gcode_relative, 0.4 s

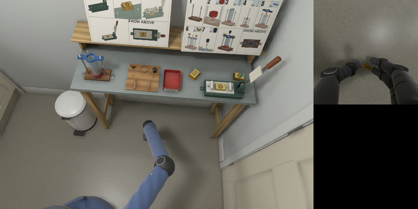R 891 -99 49, 0 1 -100, -42 91 1, 26, tips 0 -24 176, 15 21 177, -15 27 178. Base. Camera 425 -371 1856, 40 19 -90, 45 -89 1

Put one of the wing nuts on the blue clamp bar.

G91 G1 X-22.1 Y2.8 Z52.2 A0.1 B-0.3 C3.5 S11.3
